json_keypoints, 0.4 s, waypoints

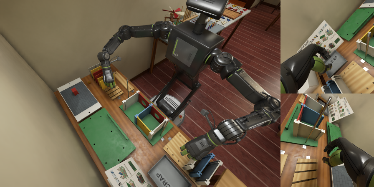R 529 -247 174, -1 1 -100, 40 92 1, 18, tips 15 30 124, 23 63 126, 6 63 125, -10 40 66, -21 39 59. L 502 399 290, 0 -1 -100, -97 26 0, 20, tips 15 -29 125, 23 -65 125, 6 -64 125, -10 -40 66, -22 -39 60. Base. Camera 779 336 939, -39 -42 -82, -76 64 4
{"right": {"points": [530.2, -248.2, 293.7, 521.9, -264.3, 173.5, 537.0, -229.9, 173.8], "thumb": [14.6, 30.4, 124.1], "index": [23.5, 62.8, 125.5], "middle": [6.2, 63.3, 125.2], "ring": [-9.6, 40.0, 65.9], "little": [-21.4, 39.3, 59.2]}, "left": {"points": [502.5, 400.6, 409.7, 482.5, 404.5, 289.8, 521.4, 394.3, 289.7], "thumb": [14.7, -29.3, 124.5], "index": [23.4, -64.7, 125.0], "middle": [6.5, -64.4, 125.5], "ring": [-9.9, -40.4, 66.1], "little": [-21.5, -39.1, 59.6]}, "base": [0.0, 0.0, 0.000]}

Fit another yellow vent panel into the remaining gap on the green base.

{"right": {"points": [508.1, -389.8, 272.3, 506.7, -407.8, 152.1, 506.7, -370.0, 152.4], "thumb": [15.2, 29.9, 124.3], "index": [23.5, 63.5, 125.6], "middle": [6.1, 63.3, 125.2], "ring": [-9.8, 39.8, 66.4], "little": [-20.7, 39.0, 59.3]}, "left": {"points": [502.7, 400.1, 409.8, 482.5, 404.0, 289.8, 521.7, 393.7, 289.7], "thumb": [14.7, -29.4, 124.5], "middle": [6.5, -65.0, 125.6], "ring": [-9.9, -40.4, 65.7], "little": [-21.6, -39.3, 59.6]}}
